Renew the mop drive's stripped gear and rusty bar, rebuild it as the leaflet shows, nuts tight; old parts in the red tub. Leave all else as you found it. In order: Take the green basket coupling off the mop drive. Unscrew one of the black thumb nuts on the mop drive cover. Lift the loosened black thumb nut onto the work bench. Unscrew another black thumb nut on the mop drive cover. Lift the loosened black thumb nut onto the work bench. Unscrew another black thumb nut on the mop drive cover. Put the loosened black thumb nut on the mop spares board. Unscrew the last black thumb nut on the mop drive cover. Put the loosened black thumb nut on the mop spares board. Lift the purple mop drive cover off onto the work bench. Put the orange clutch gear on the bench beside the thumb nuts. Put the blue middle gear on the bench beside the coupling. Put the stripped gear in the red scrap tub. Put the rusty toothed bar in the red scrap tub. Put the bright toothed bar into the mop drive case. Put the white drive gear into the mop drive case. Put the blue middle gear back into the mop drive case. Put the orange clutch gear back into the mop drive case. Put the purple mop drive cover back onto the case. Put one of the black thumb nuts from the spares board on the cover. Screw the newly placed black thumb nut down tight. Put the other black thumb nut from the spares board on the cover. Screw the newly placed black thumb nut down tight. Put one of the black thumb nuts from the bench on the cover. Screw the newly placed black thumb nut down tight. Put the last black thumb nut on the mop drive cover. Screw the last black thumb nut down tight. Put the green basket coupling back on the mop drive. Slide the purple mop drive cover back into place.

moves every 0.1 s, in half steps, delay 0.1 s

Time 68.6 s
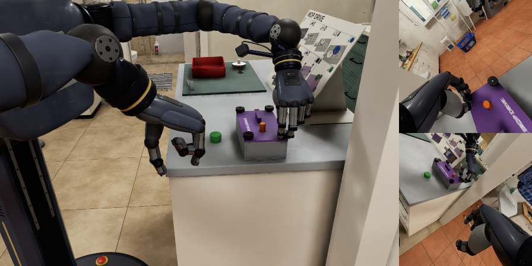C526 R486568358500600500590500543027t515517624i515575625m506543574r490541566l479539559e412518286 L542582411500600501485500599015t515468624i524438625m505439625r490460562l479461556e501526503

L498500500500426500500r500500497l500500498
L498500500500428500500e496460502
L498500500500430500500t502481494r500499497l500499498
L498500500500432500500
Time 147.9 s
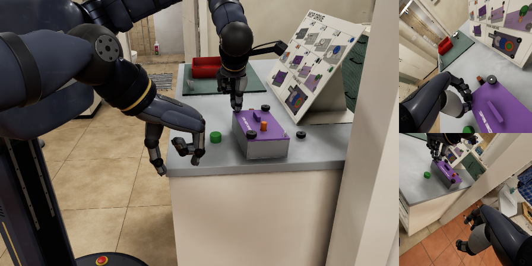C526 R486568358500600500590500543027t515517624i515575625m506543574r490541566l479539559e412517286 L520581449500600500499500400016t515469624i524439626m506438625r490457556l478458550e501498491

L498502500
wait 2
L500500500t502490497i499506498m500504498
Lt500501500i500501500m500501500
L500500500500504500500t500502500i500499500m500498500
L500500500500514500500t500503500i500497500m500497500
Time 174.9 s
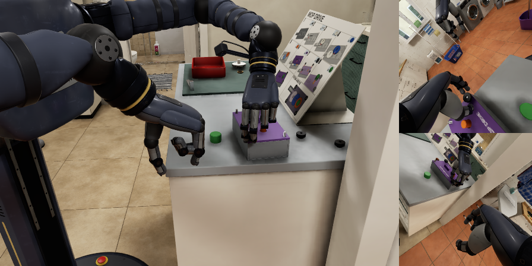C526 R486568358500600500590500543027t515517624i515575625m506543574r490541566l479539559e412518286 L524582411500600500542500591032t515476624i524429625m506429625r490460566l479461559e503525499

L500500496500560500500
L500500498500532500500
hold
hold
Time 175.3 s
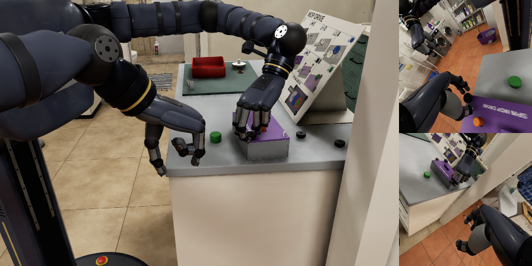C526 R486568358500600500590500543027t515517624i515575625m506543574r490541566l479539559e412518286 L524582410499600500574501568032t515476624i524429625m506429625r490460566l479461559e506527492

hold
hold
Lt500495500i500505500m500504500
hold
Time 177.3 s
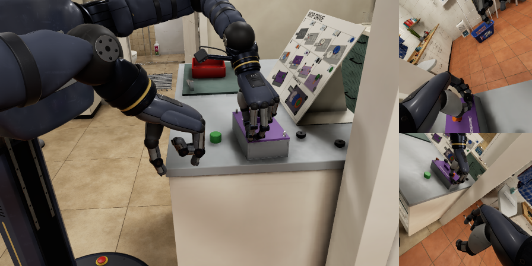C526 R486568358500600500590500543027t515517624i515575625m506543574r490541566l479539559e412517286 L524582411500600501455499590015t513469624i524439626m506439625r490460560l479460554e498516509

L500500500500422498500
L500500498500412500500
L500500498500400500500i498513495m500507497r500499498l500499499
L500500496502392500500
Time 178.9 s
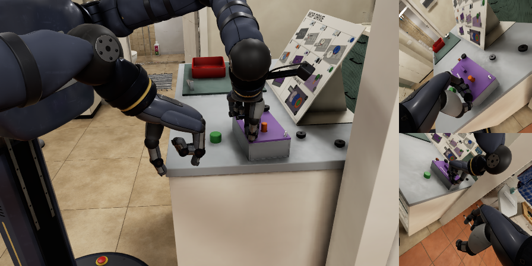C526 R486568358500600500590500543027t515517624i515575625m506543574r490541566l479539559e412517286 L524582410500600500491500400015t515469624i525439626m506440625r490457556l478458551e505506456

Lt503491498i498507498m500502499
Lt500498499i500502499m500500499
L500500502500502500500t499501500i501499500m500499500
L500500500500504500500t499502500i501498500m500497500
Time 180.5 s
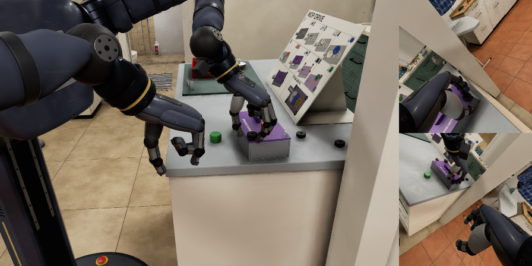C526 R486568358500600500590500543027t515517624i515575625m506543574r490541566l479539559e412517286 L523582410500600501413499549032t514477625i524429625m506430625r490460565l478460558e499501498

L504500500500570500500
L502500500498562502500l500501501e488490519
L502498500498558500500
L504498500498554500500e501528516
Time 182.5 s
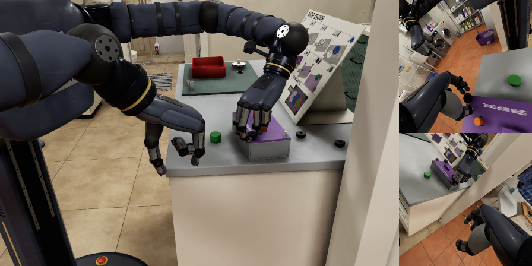C526 R486568358500600500590500543027t515517624i515575625m506543574r490541566l479539559e412518286 L524582410500600500574501568027t515474625i524432625m506432625r490460566l478461560e506527491

Lt500495500i500505500m500505500
L500500500500498498500t500500499i500505500m500505500
Lt500501500i500505500m500505500
L500500500500498500500t500498500i500501500m501500500
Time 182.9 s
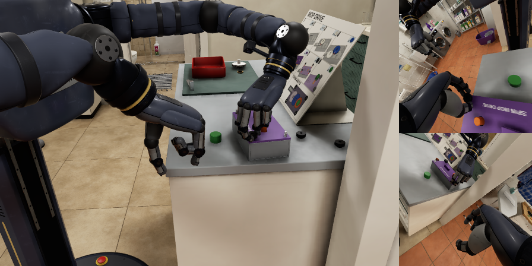C526 R486568358500600500590500543027t515517624i515575625m506543574r490541566l479539559e412518286 L524582410500600500573500569019t515471625i524437626m506437625r490460566l478461560e506527491

L500500500500490500500t501489498i499503499m500502499r500500499l501500499
L500502502500452500500t502482495i499507497m500506497r500500497l501500497
L500502502500412500500t502478493i498510497m499509496e474482572
L498500502500404500500i498510497m499509496r500500497l501500497
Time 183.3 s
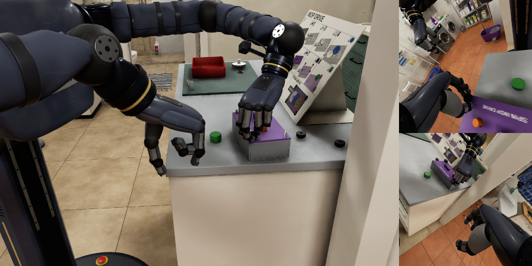C526 R486568358500600500590500543027t515517624i515575625m506543574r490541566l479539559e412517286 L525582410500600501553499585016t515469624i524438625m506438625r490460564l479461558e503525500

L498498502498414500500i498511497m499510496r500500497l501500497e476464550
L498500500498422500500i498512496
L498500500500428500500r500500497l500500498
L498500500500434500500r500499497l500500498e491462509
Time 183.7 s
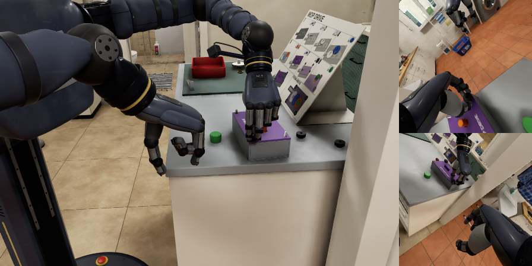C526 R486568358500600500590500543027t515517624i515575625m506543574r490541566l479539559e412517286 L524582410500600500491500600015t514468624i523438626m506439625r490460561l479461555e499518508

L498500500500436500500e495480506
L498500500500434500500e500500500
L500500500500428500500t504481493i499511496r500499498l500499499
L500500498500426500500
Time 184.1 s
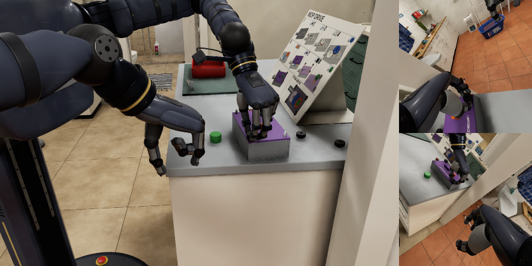C526 R486568358500600500590500543027t515517624i515575625m506543574r490541566l479539559e412517286 L524582410500600500450500587015t514468624i523438625m506439625r490460558l479461553e498516509

L500500498502418500500
L500500498502404500500r499499499l500499499
L500500498500394500500e533498411
L500500498502388500500
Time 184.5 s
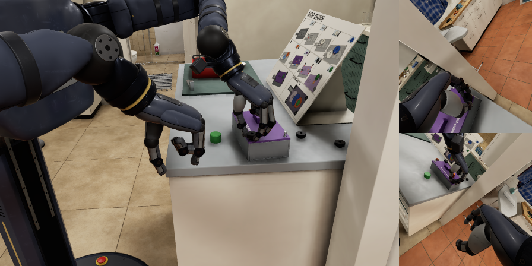C526 R486568358500600500590500543027t515517624i515575625m506543574r490541566l479539559e412517286 L524582410499600499405500530015t514469624i524439625m506439625r490458557l478459552e504516495

L500500498502386500500r500499499l500499499e527504389
L500500498502386500500e517498392
L500500498502388502500e505466391
L500500498502388502500e493442394
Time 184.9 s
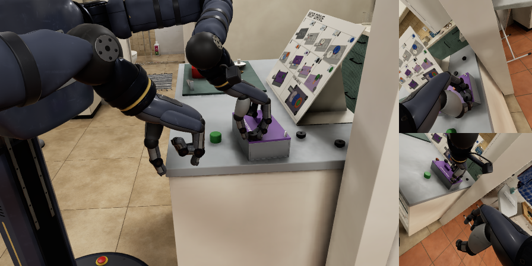C526 R486568358500600500590500543027t515517624i515575625m506543574r490541566l479539559e412517286 L524582410500600499414499448015t514469624i524439625m506439625r490457556l478458551e508513473

L500500498502386502500e486444403
L500498500502386502500t505480494m500508497e481454415
L500498500502412502500e483468439
L500498498500458502500
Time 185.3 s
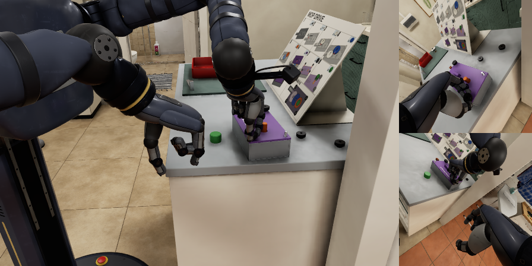C526 R486568358500600500590500543027t515517624i515575625m506543574r490541566l479539559e412517286 L524582410501600500472500404015t514469624i524439625m506439625r490457556l478458551e505505458

hold
hold
hold
Lt501490497i499506498m500504498
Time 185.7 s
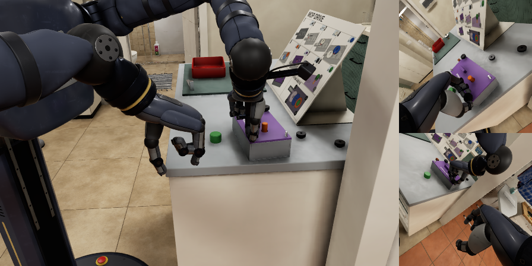C526 R486568358500600500590500543027t515517624i515575625m506543574r490541566l479539559e412517286 L524582410500600500491500400015t516469624i524438625m506439625r490457556l478458551e504503454

Lt499500500i500501500m500500501
L498500500500502500500t500502500i500499500m500499500
L498500500500512500500t500503500i500497500m500497500
L500500500500550500500t500503500i500496500m500496500
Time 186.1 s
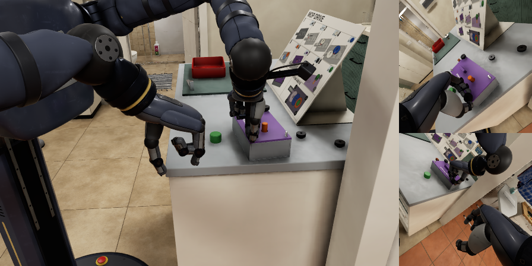C526 R486568358500600500590500543027t515517624i515575625m506543574r490541566l479539559e412517286 L524582410500600500489500401019t515471625i525437626m506438626r490457556l478458551e504503455

L500500500500590500500t500506500i500493500m500492500r500501502l500501501e495468533
L498498502500606500500i499494500r500503503l501503503
L498498502500608500500i499497500r500502506l500501504
L500500502500608500500r500501504l501501503e494476571
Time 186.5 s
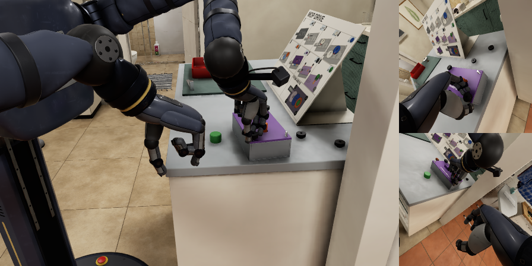C526 R486568358500600500590500543027t515517624i515575625m506543574r490541566l479539559e412517286 L524582410500600500430500429031t515476625i524430626m506430625r490460558l478460553e503497465

L500500502500608500500r500500503l501500506
L498500500498608500500r500500502e495508605
L500500502498608500500r500500502e494530615
L500500504498606500500r500500502e488544617
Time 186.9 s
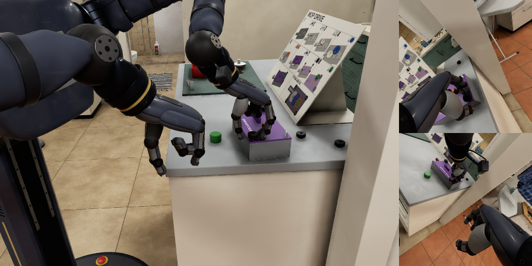C526 R486568358500600500590500543027t515517624i515575625m506543574r490541566l479539559e412517286 L524582409499600500400499505032t515477625i524430626m506430625r490460563l479461558e502498486

L502500504498602500500r500500502
L502500502498586500500r500500502
L504498500498570500500r500500502
L502500500500564502500
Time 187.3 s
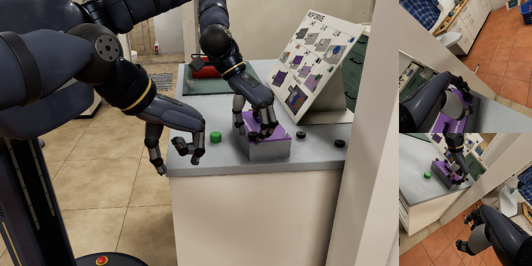C526 R486568358500600500590500543027t515517624i515575625m506543574r490541566l479539559e412517286 L524582410500600501428500569032t515477625i524430626m506430625r490460565l479460559e498502502

L502500500500562500500
L504500502498558500500e499520514
L504500502498554500500e504548522
L502500502500554500500e508566519
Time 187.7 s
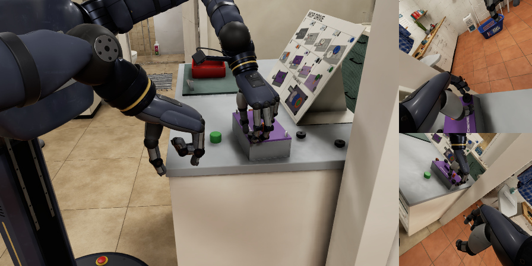C526 R486568358500600500590500543027t515517624i515575625m506543574r490541566l479539559e412517286 L524582410500600500466500594032t515477625i524430626m506430625r490460566l479460559e498507505

L502500500500560500500e511576509
L502500500500572500500e515584493
L500500500500580500500e518576476
L500502500500592500500
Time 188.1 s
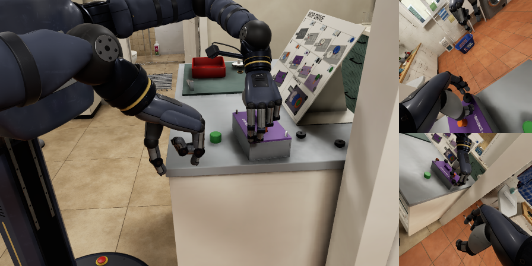C526 R486568358500600500590500543027t515517624i515575625m506543574r490541566l479539559e412517286 L525582410500600501507499600032t515477625i524430626m506430625r490460566l479460559e500520506

L502500498500600500500
L502498498498580500500
L500500498500548500500
L498500500502522498500
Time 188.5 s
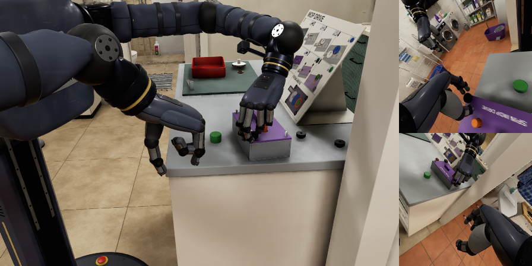C526 R486568358500600500590500543027t515517624i515575625m506543574r490541566l479539559e412517286 L525582410499600499570501572032t515477625i524430626m506430625r490460566l479460559e506529492

hold
L500500502500500500500
hold
Lt500497500i500503500m500503500
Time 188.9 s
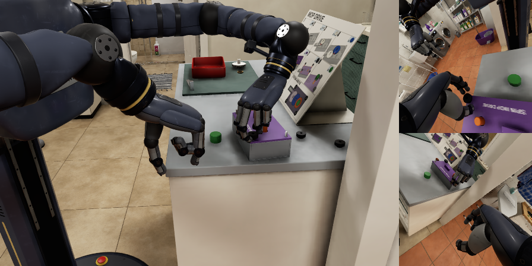C526 R486568358500600500590500543027t515517624i515575625m506543574r490541566l479539559e412517286 L525582410500600500574500567032t515477625i524430626m506430625r490460566l479460559e506529491

Lt500494500i500506500m500505500
Lm500505500
L500500500500498500500t500495500i500506500m500505500
Lt500495500i500506500m500505500
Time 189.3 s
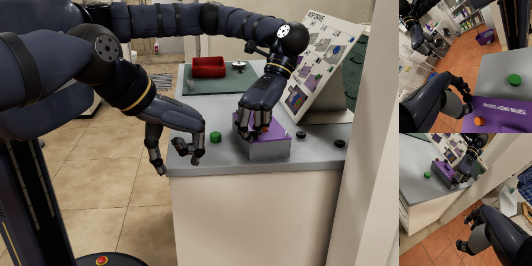C526 R486568358500600500590500543027t515517624i515575625m506543574r490541566l479539559e412517286 L525582410500600500574500568022t515472625i524435626m506434625r490460566l479460559e506529491

L500500500500498500500t500498500i500506500m500505500
Lt499501500i500501500m500506500
Lt500493498i499504499m500503499
L500500500500496500500t501484495i498507497m500505497r500500497l500500498
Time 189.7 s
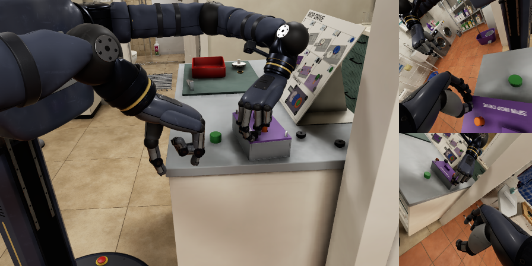C526 R486568358500600500590500543027t515517624i515575625m506543574r490541566l479539559e412517286 L525582410500600500573500569018t515472625i524438626m506438626r490460566l479460559e506529491

L500500502502460500500t501482494i498508497m500506496e491488533
L500500502502416500500t501484496m500506497r500500497l501500497
L498498502500404498500t502485496r500500497e472478573
L498498502498412498500t503483495i499508497m499509496r500500497l501499498e475462556
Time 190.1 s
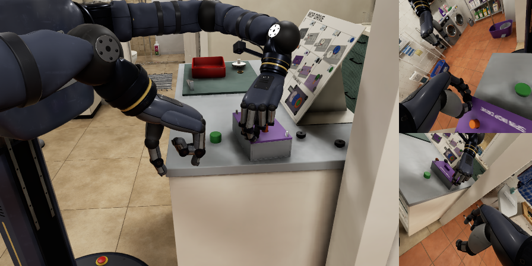C526 R486568358500600500590500543027t515517624i515575625m506543574r490541566l479539559e412517286 L525582410500600501539499592016t514469624i523439625m506437625r490460563l479460557e502525502

L498500500498418500500t504481494i499509497m499510496r500500497l500500498
L498498498498426500500m499511495r500500497l500500498
L498498500498432500500t505481493l500500498
L498498500500434500500r500499497l500499498
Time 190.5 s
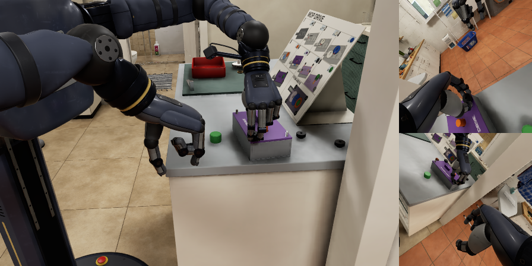C526 R486568358500600500590500543027t515517624i515575625m506543574r490541566l479539559e412517286 L525582410500600500487499599015t514469624i524440625m506438625r490460560l479460554e499519508

L498500500502432500500e500494500
L498500498500428500500
L500498498500424498500t503481494m500510496r500499499l500499498
L500498498500416500500
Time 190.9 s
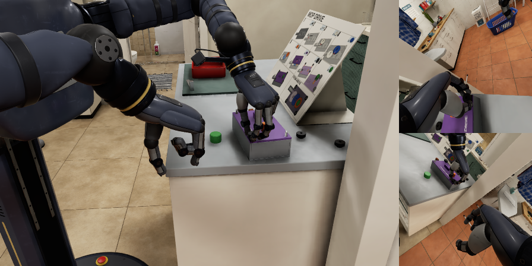C526 R486568358500600500590500543027t515517624i515575625m506543574r490541566l479539559e412517286 L524582410499600500434500575015t515468624i524440625m506438625r490459557l479459552e499517506

L498498498500402500500
L498498498502392500500r499498499e535496409
Re500502500 L500500498502390500500
L500500498502388500500e525500392
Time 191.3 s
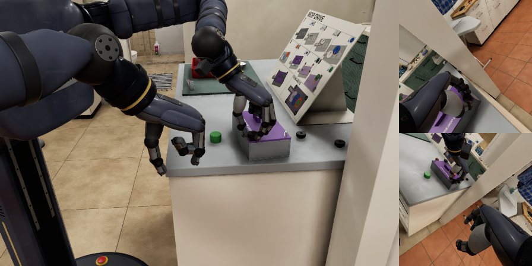C526 R486568358500600500590500543027t515517624i515575625m506543574r490541566l479539559e412517286 L524582410499600499400500510015t515468624i524440625m506438625r490458556l478458551e506518490

L498498498502386502500e517496392
L498500498502388502500e507468391
L498500498502388502500e493434392
L498500498502386502500e484430399
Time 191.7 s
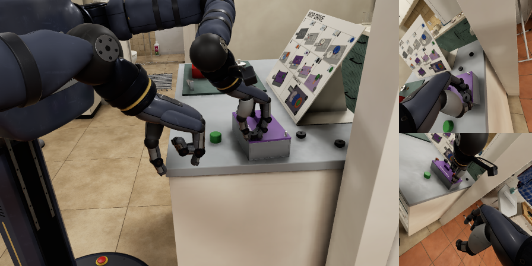C526 R486568358500600500590500543027t515517624i515575625m506543574r490541566l479539559e412517286 L525582410500600499420499440015t515468624i524440625m506438625r490457556l478458551e508515473

L498498500502386502500e481450413
L500498498502412502500
L500498498500458502500e496500476
hold
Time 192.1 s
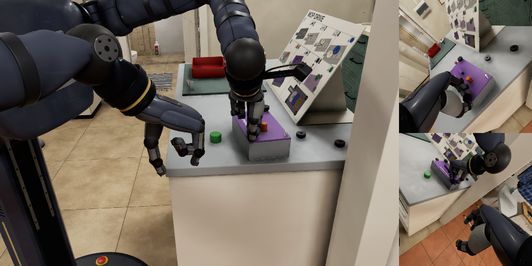C526 R486568358500600500590500543027t515517624i515575625m506543574r490541566l479539559e412517286 L525582409500600500490500401015t515468624i524439625m506437625r490457556l478458551e505505455

L498498500500500500500
hold
Lt502488496i499506498m500506497
Lt500498500i500501500m500501500
